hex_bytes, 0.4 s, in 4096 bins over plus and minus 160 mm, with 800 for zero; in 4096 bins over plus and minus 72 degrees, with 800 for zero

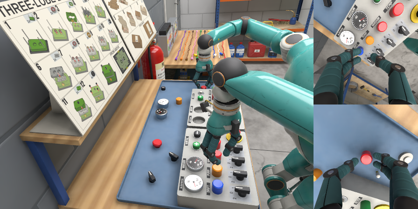R 204 575 1052, 0 100 0, 95 0 32, 34, tips 0 -26 145, 12 25 147, -12 25 147. L 136 447 429, 0 100 0, 89 0 45, 21, tips 0 20 145, 12 -18 147, -12 -19 147. Base. Camera 1435, -4 54 84, 100 8 0

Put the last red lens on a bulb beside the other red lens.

7FD7FD875800800800D718008617FF80078E8008007A7806800800800800800800D4F800800800800800800800800800800800800
